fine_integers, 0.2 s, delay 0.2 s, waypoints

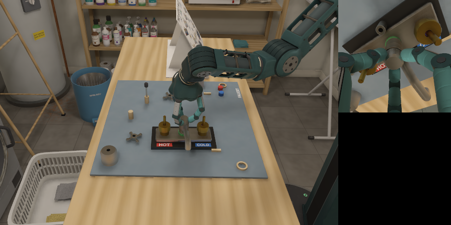R 524 259 96, 0 0 -100, -66 75 0, 23, tips 0 -21 151, 16 9 151, -16 9 151. Base. Camera 390 1001 680, 19 -78 -60, -97 -25 1
52351,25946,9644,-11166,29359,6,2258,0,-2108,15089,1627,939,15059,-1638,945,15114,0,0,0

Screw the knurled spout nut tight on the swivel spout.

52429,25921,9721,-4411,31099,2,977,0,-2169,15005,1729,940,15080,-1714,932,15104,-2,-1,-3
